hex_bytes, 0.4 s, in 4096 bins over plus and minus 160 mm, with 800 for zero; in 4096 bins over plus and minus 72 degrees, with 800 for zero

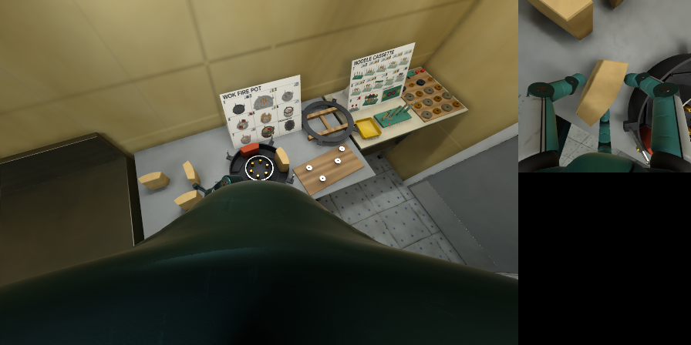R -188 820 237, -15 96 23, 83 0 55, 69, tips 0 -42 153, 37 21 153, -37 21 153. Base. Camera 912, 0 91 41, 100 0 0

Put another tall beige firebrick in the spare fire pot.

7F47FF825800800800B9C80089680375C7A68088AD7A8804800800800
